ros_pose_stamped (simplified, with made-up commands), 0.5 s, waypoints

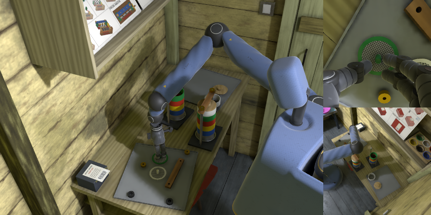R 669 103 54, 0 0 -100, -88 47 0, 16, tips 0 -20 176, 15 19 178, -15 19 178. Base. Camera -272 932 1432, 56 -52 -65, -71 -70 -5
pose: {position: {x: 0.6686, y: 0.1034, z: 0.0538}, orientation: {x: -0.515, y: 0.857, z: 0.001, w: 0.002}}
gripper: {position: 0.0163}
thumb: {thumb_x: 0.0000, thumb_y: -0.0200, thumb_z: 0.1764}
index: {index_x: 0.0152, index_y: 0.0189, index_z: 0.1781}
middle: {middle_x: -0.0152, middle_y: 0.0187, middle_z: 0.1780}
base: {forward: 0.0000, left: 0.0000, turn_left: 0.000}

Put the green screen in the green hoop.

pose: {position: {x: 0.6683, y: 0.1036, z: 0.0371}, orientation: {x: -0.515, y: 0.857, z: 0.001, w: 0.002}}
gripper: {position: 0.0073}
thumb: {thumb_x: 0.0000, thumb_y: -0.0150, thumb_z: 0.1764}
index: {index_x: 0.0152, index_y: 0.0139, index_z: 0.1781}
middle: {middle_x: -0.0152, middle_y: 0.0137, middle_z: 0.1780}
